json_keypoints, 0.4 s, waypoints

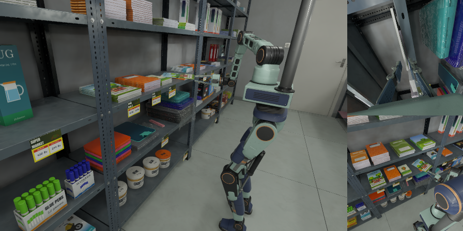R 566 -303 954, 96 28 0, 0 -1 -100, 24. Base. Camera -66 1200 1263, 45 -81 -38, -86 -51 5
{"arm": {"points": [450.5, -336.5, 954.1, 565.6, -302.7, 976.1, 565.8, -303.1, 932.1]}, "base": [0.0, 0.0, 0.000]}

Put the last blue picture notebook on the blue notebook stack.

{"arm": {"points": [484.5, -325.5, 954.5, 599.6, -292.0, 976.7, 599.9, -292.5, 932.7]}, "base": [0.0, -0.2, 0.000]}
